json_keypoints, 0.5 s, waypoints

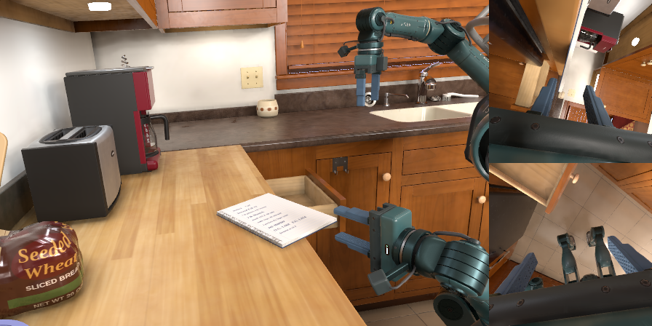R 416 29 1095, 0 0 -100, 0 -100 0, 110. L 303 498 932, 95 -31 -4, 5 3 100, 42. Camera 73 1100 1243, 57 -77 -28, -81 -58 -6
{"right": {"points": [415.6, 29.0, 1215.2, 415.7, 94.0, 1095.2, 415.6, -36.0, 1095.2]}, "left": {"points": [189.3, 535.8, 936.4, 304.8, 499.4, 963.1, 301.7, 497.5, 900.8]}}

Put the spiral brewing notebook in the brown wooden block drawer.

{"right": {"points": [415.7, 29.1, 1215.0, 415.8, 94.1, 1095.0, 415.7, -35.9, 1095.0]}, "left": {"points": [188.1, 530.5, 917.1, 304.1, 500.0, 948.6, 304.3, 500.5, 886.2]}}
